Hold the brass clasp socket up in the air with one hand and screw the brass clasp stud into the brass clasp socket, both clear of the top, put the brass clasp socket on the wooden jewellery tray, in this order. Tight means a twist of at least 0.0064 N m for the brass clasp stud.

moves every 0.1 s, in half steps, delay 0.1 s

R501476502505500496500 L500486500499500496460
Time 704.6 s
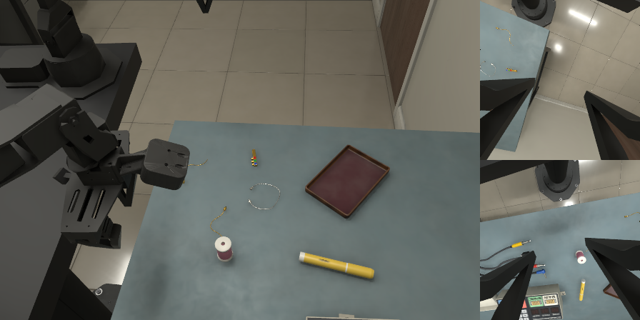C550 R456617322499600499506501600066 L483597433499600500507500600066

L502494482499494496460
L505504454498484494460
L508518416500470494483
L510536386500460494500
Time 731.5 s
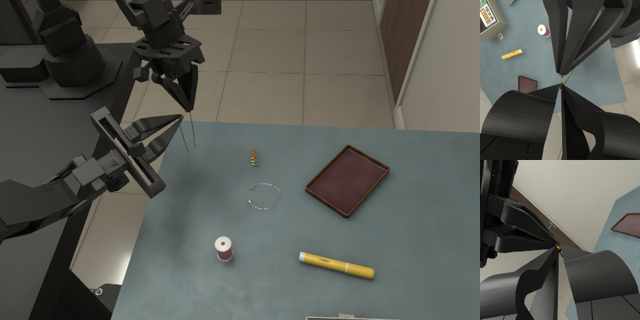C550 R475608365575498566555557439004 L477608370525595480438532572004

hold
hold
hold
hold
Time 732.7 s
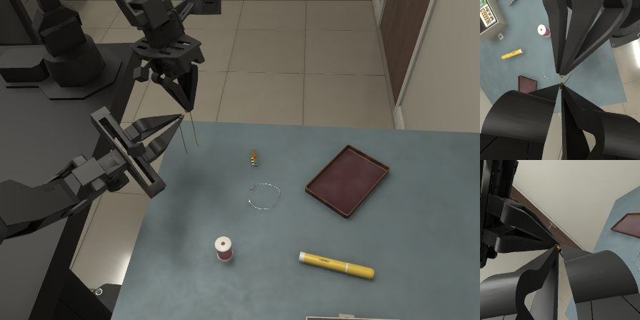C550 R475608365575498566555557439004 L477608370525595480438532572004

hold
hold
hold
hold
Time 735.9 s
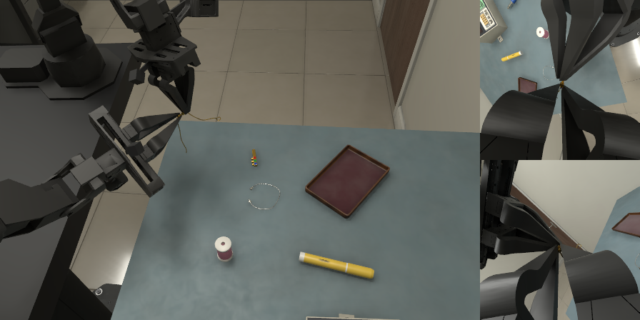C550 R474608366574498567556557440004 L476608369525595480440532573004

hold
hold
hold
hold
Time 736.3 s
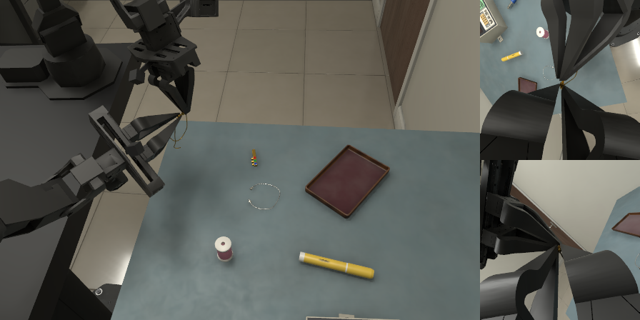C550 R474608366574498567556557440004 L476608369525595480440532573004

hold
hold
hold
hold
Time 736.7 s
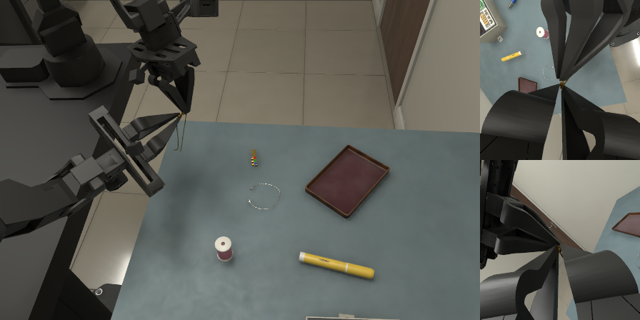C550 R474608366574498567556557440004 L476608369525595480440532573004

hold
hold
hold
hold
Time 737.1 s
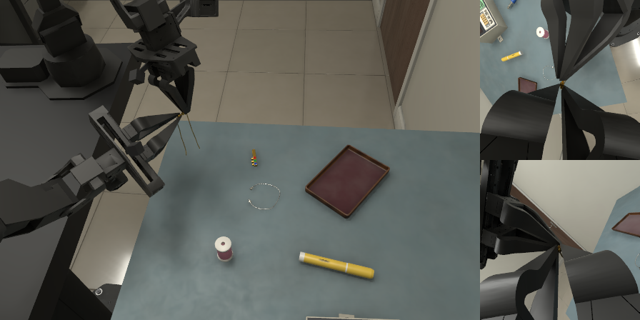C550 R474608366574498567556557440004 L476608369525595480440532573004

hold
hold
hold
hold
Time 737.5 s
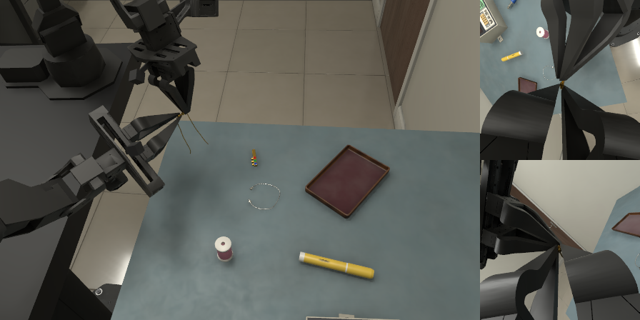C550 R474608366574498567556557440004 L476608369525595480440532573004

hold
hold
hold
hold
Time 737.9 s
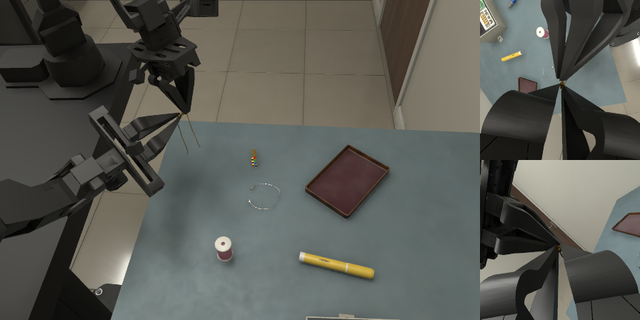C550 R474608366574498567556557440004 L476608369525595480440532573004

hold
hold
hold
hold
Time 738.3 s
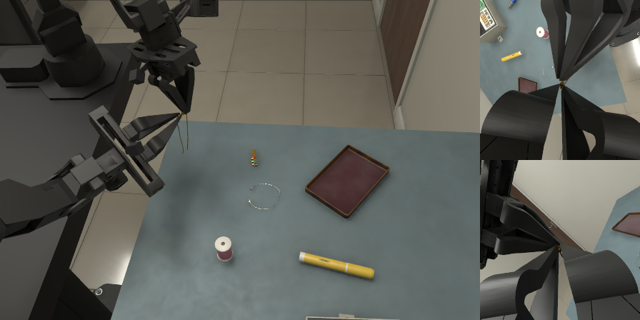C550 R474608366574498567556557440004 L476608369525595480440532573004

hold
hold
hold
hold
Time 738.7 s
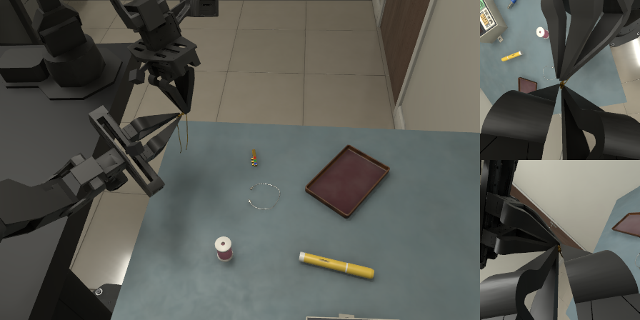C550 R474608366574498567556557440004 L476608369525595480440532573004

hold
hold
hold
hold
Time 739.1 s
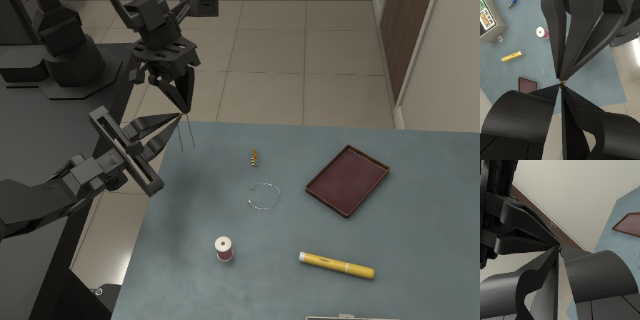C550 R474608366574498567556557440004 L476608369525595480440532573004

hold
hold
hold
hold
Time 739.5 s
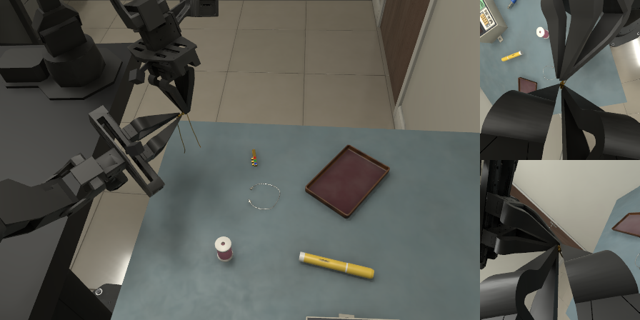C550 R474608366574498567556557440004 L476608369525595480440532573004

hold
hold
L502470499
L499470498
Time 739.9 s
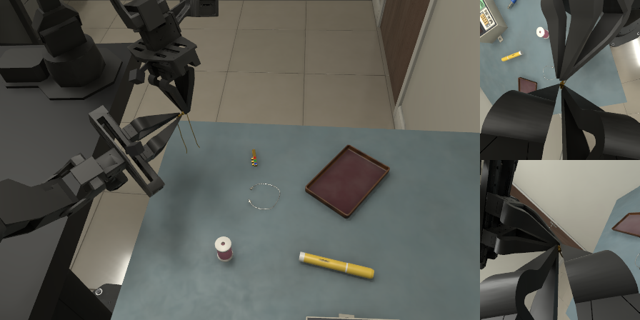C550 R474608366574498567556557440004 L476608369525595480440532573004

L499470496494502494500
L496470495
hold
L496472495
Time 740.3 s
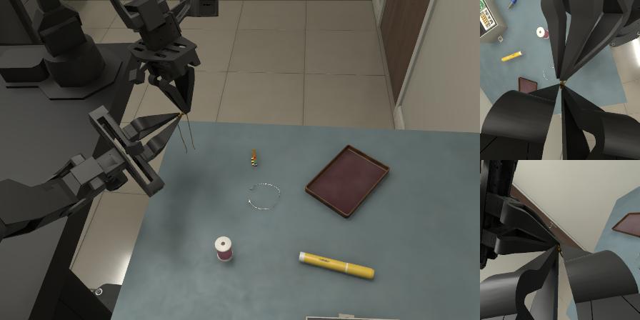C550 R474608366574498567556557440004 L476608369525595480440532573004

hold
hold
L497472497496502495500
hold
